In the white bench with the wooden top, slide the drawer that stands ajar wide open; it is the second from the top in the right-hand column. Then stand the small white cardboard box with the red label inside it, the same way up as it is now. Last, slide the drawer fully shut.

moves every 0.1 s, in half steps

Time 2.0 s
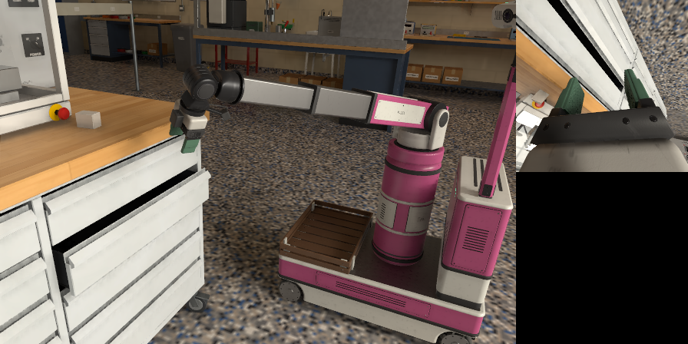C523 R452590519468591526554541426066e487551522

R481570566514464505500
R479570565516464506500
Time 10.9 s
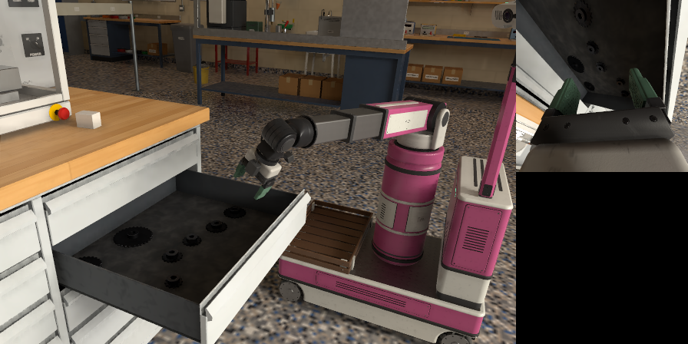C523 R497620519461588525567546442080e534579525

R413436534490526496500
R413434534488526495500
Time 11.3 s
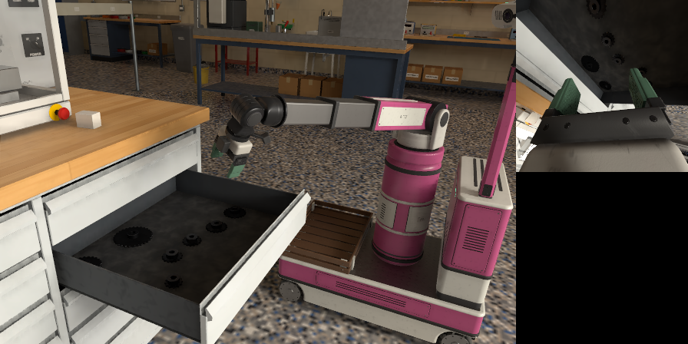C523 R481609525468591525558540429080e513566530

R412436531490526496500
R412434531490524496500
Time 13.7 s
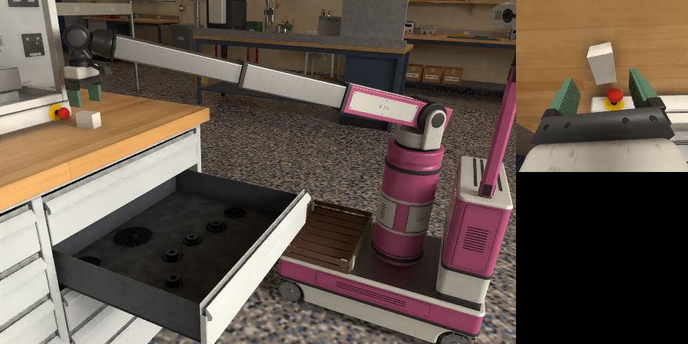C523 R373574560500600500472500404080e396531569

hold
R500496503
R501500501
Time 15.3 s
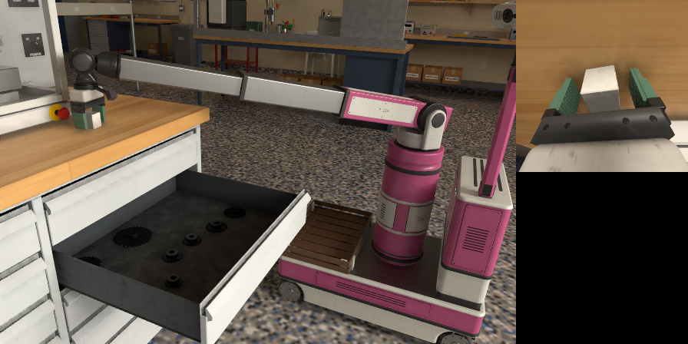C523 R374591559500600500474500403066e398546568

R501498501500500500460
R500498500500500500483
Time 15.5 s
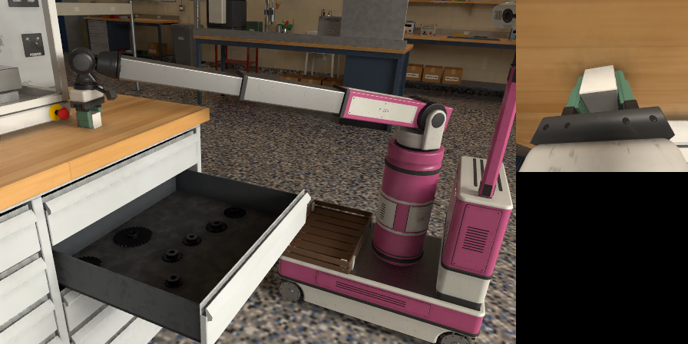C523 R374591559500600500474500403040e398546568

hold
hold
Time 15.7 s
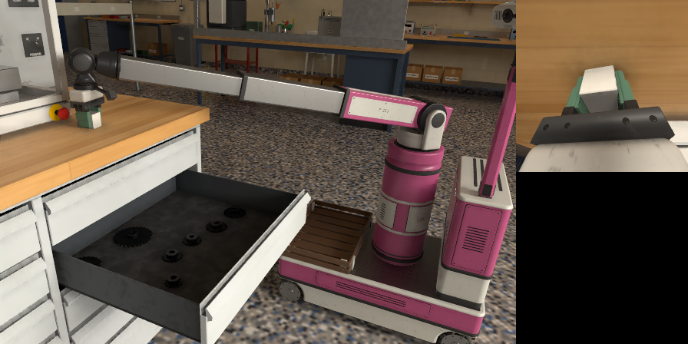C523 R374591559500600500474500403040e398546568

hold
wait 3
R501472501
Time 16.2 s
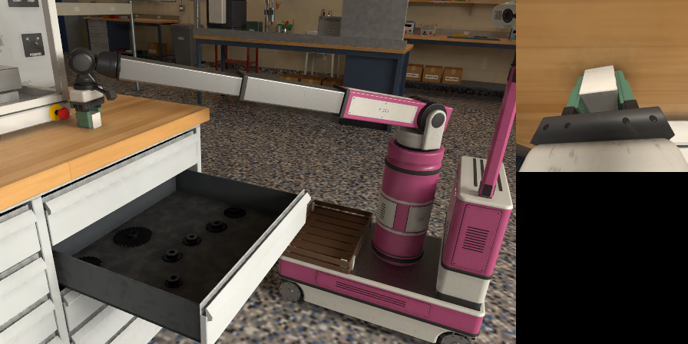C523 R374591559500600500474500403040e398546568

R507448501500498500500
R531428496500494500500
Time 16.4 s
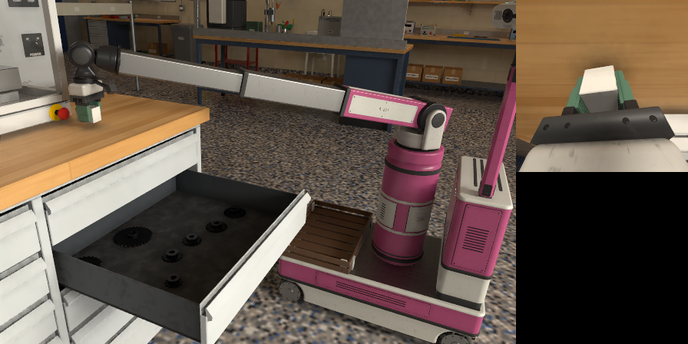C523 R375586559500600500475500403040e398542567

R557430487500488500500
R587448479499480501500
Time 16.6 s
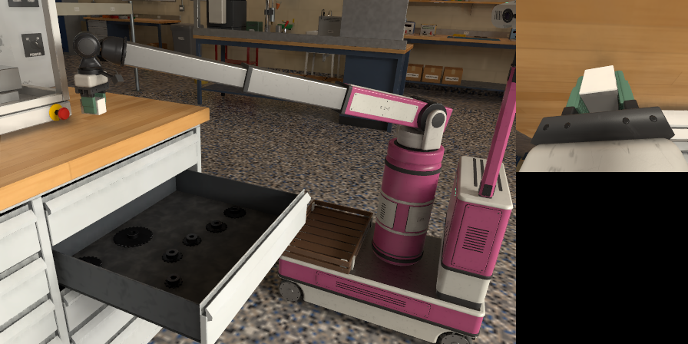C523 R382578557500600500480500402040e403536566

R605476476500474500500
R613494473500472500500
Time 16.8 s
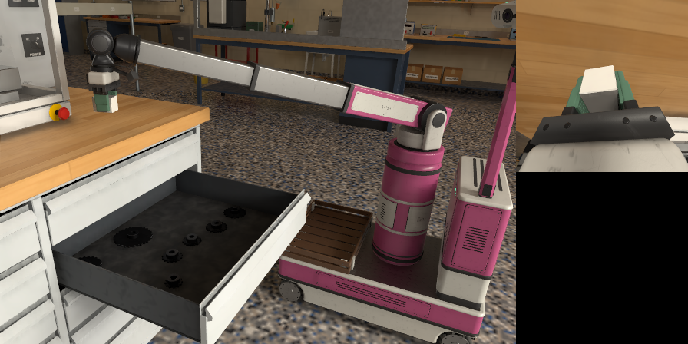C523 R393577554500600500490500401040e414534564

R615494471500470500500
R613494473499470499500
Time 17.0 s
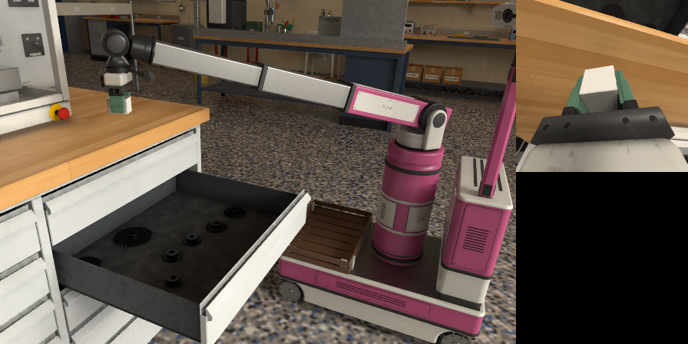C523 R405576551499600500500500400040e425534562

R613494473499472499500
R615496471500472500500
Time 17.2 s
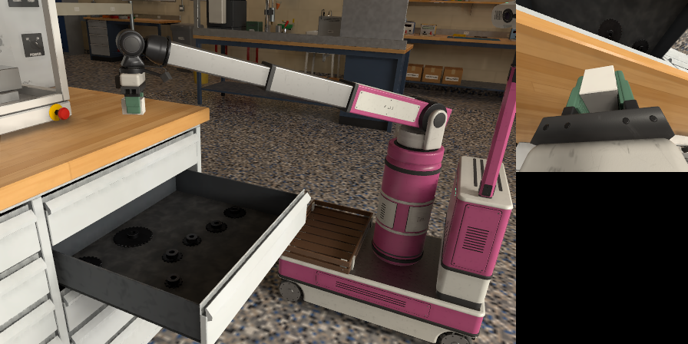C523 R416576548500600500510500400040e436534560

R615496471500470500500
R613500473500470500500
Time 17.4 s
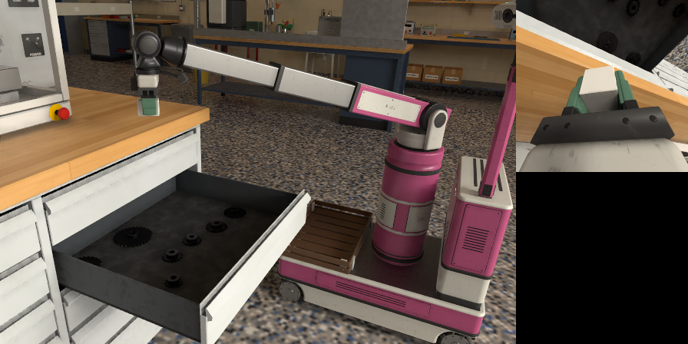C523 R428576545500600500521500402040e448534557

R612508474500472500500
R609522477500472500500
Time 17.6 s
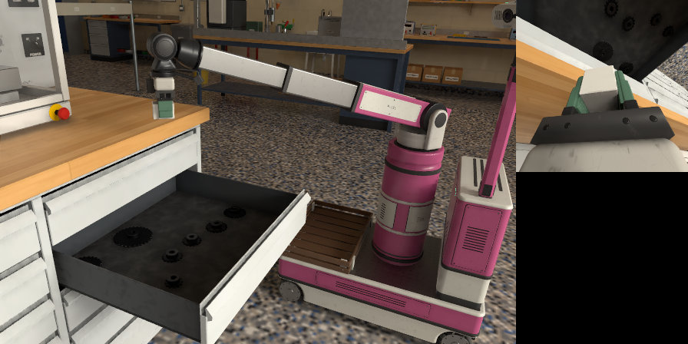C523 R439578543499600500530500405040e459535555

R604538481500470500500
R591560488499470499500
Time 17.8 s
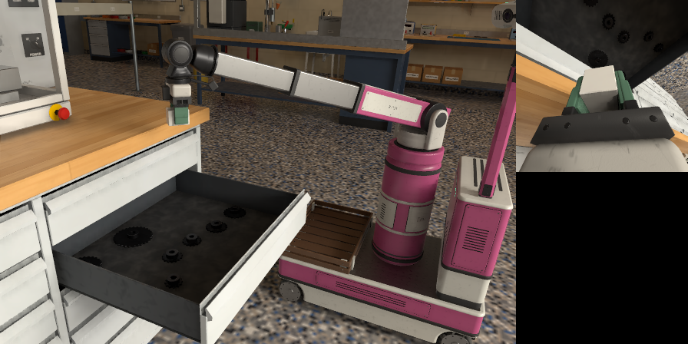C523 R450583541499600500540500408040e469539553

R579578493499470499500
R561592498501472499500
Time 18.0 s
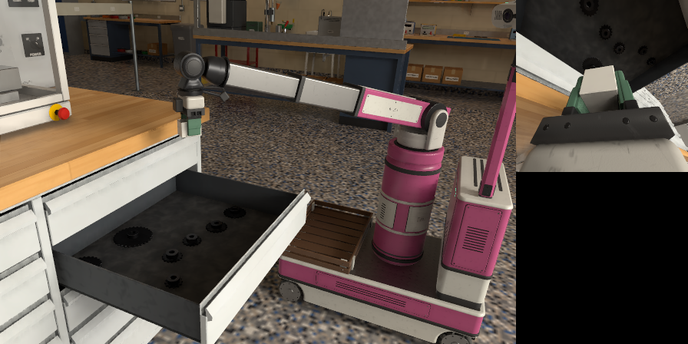C523 R457592540500600500550500413040e477546553

R547600502500472500500
R538606502500472500500
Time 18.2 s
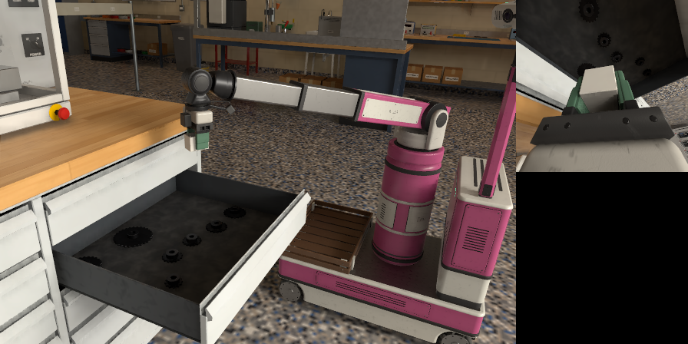C523 R461600540500600500556500417040e482556553

R537608501500470500500
R535608500500470500500
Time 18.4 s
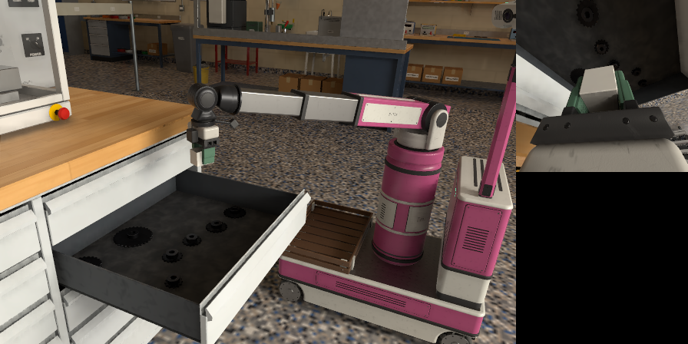C523 R465614540500600500566500425040e486566553

R532608497500470500500
R529606494500472500500
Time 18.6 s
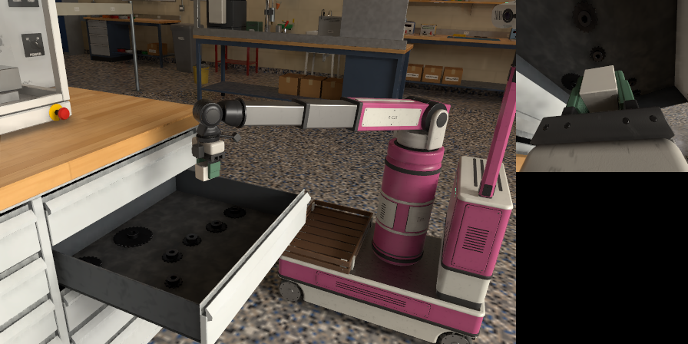C523 R468625539500600500574500433040e490576553

R528608490500472500500
R528608490500472500500
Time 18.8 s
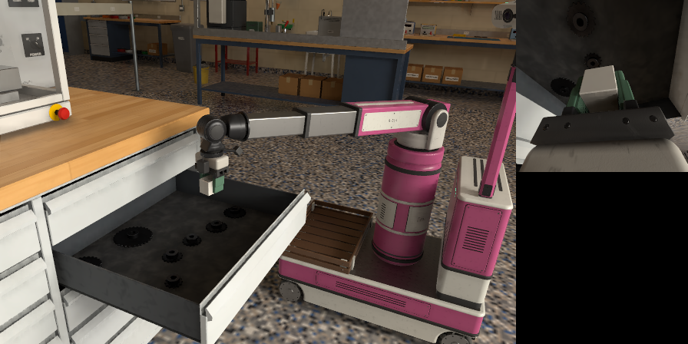C523 R471637538500600500580500440040e492587552

R526608489500470500500
R522608490500472500500
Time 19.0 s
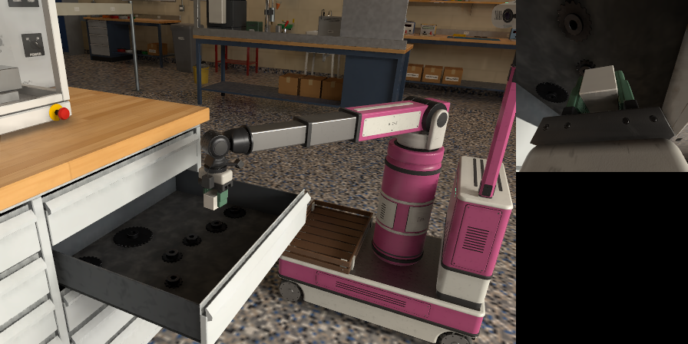C523 R474648537500600500586500449040e495597551

R519608493500476500500
R514606496500486500500
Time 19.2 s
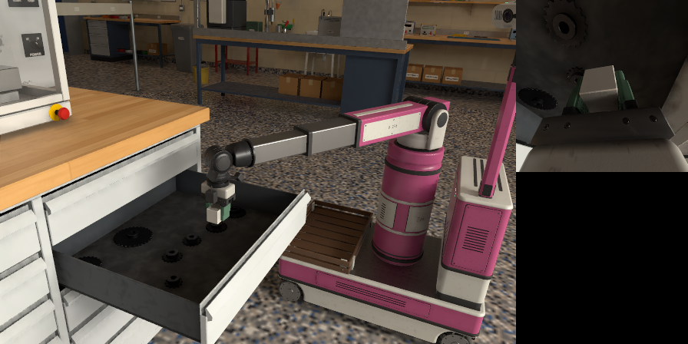C523 R476660536500600501590500456040e497607550

R508600497
R503578500
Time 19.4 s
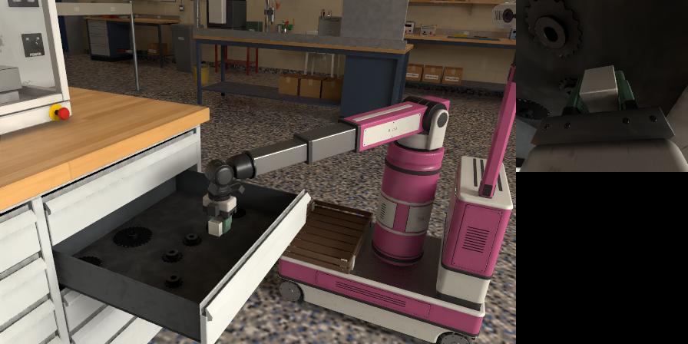C523 R476670536500600501590500457040e498617550

R501552501
R500524503
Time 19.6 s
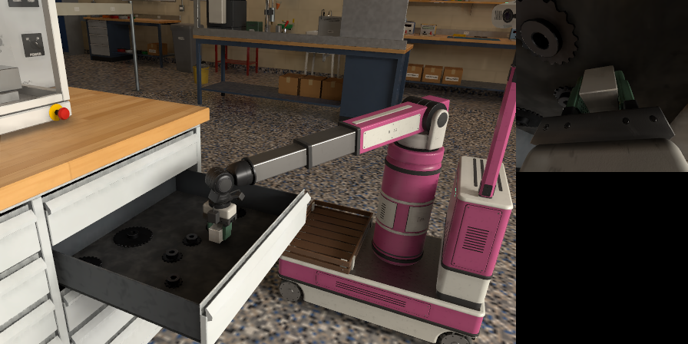C523 R476675536500600500590500457040e498622550

R499506501
hold
hold
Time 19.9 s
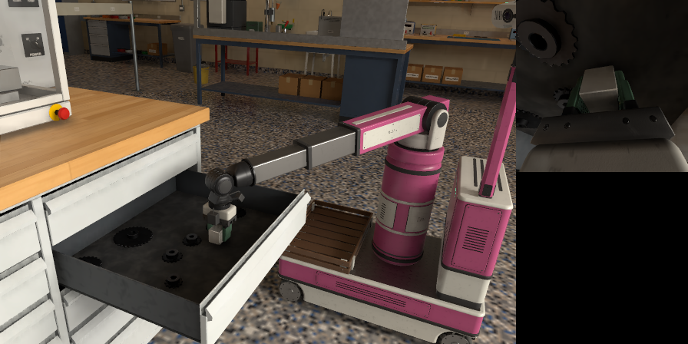C523 R476676536500600500590500456040e498624550

R501498501
R501502501
R500506500
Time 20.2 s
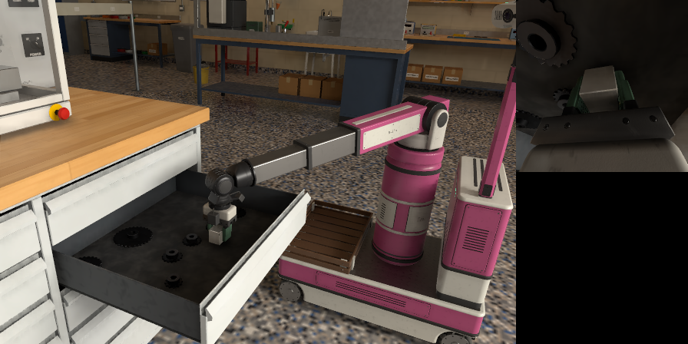C523 R476676536500600500590500456040e498624550

R500508500
R499508501
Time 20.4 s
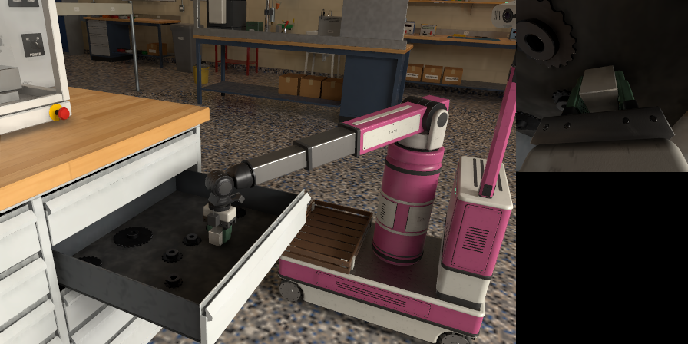C523 R476677536500600500590500456040e498625549

R500510503
R500510503
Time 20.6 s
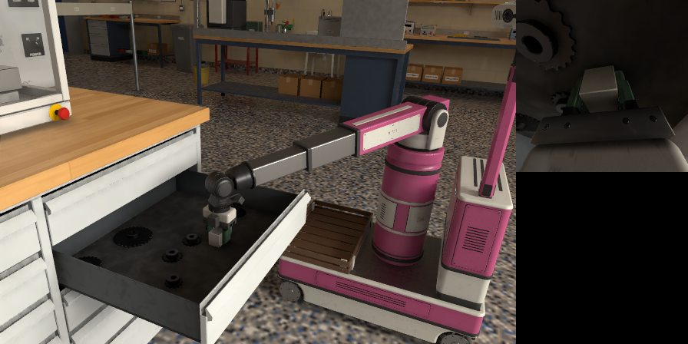C523 R476678536500600500590500456040e498626550

R501508501
R500496500
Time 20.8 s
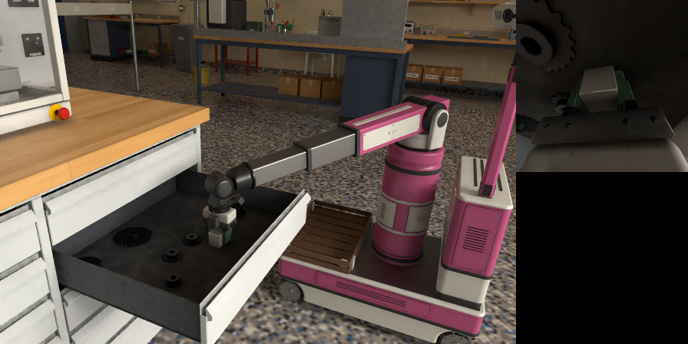C523 R476679536500600500590500456040e497626550

hold
hold
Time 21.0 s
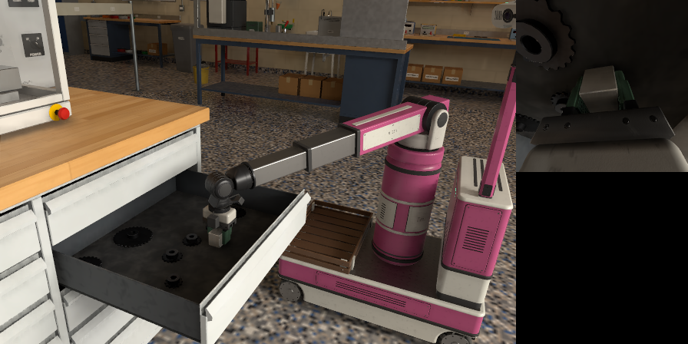C523 R476678536500600500590500456040e498626549

R500498503
hold
hold
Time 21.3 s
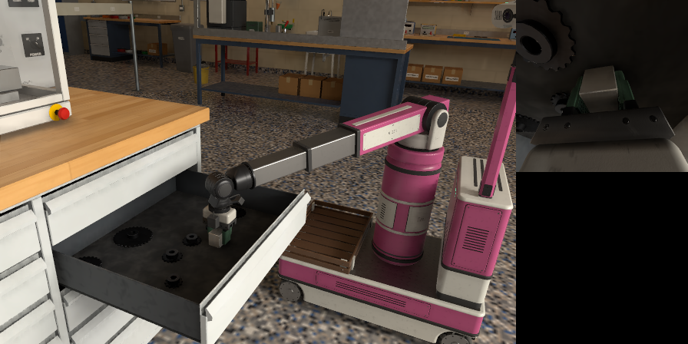C523 R476678536500600500590500456040e498626550

R501498501500500500520
hold
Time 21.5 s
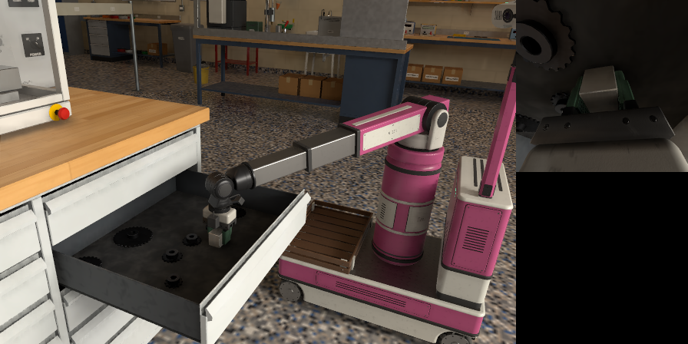C523 R476678536500600500590500456040e498626550

hold
hold
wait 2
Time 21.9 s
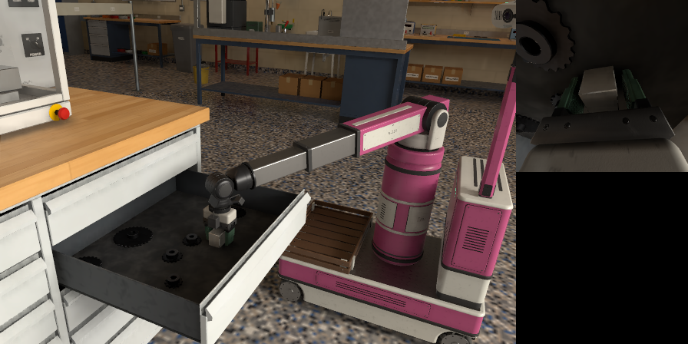C523 R476679536500600500590500456060e498626550

R499474501
R499448501
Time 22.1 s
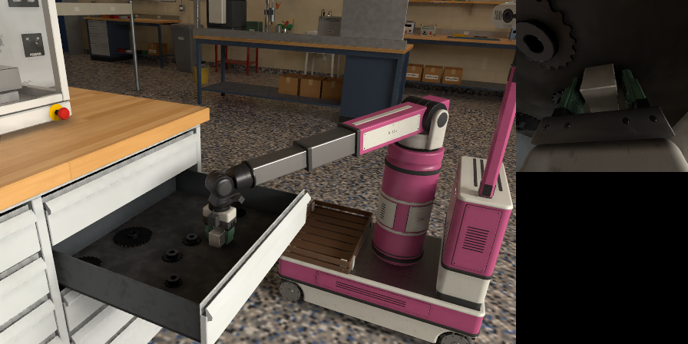C523 R476676536500600500590500456060e498625550

R501420501
R501402501
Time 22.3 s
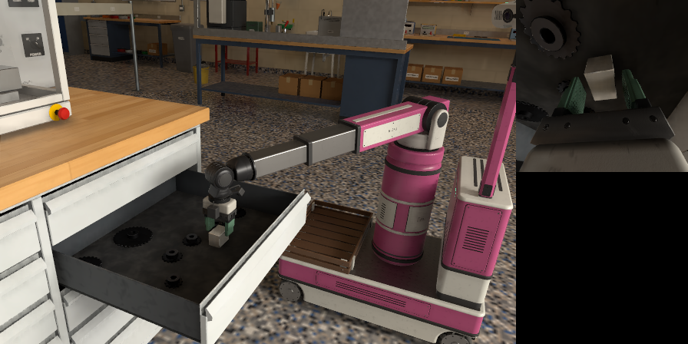C523 R476667536500600500590500456060e498619550

R501390501
R499386501
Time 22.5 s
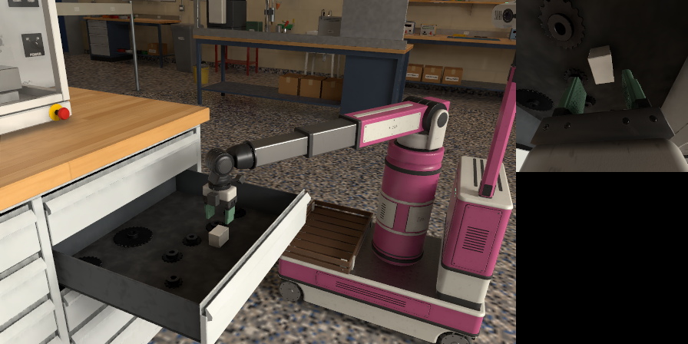C523 R476656536500600500590500456060e498609550

R501386501
R507392498
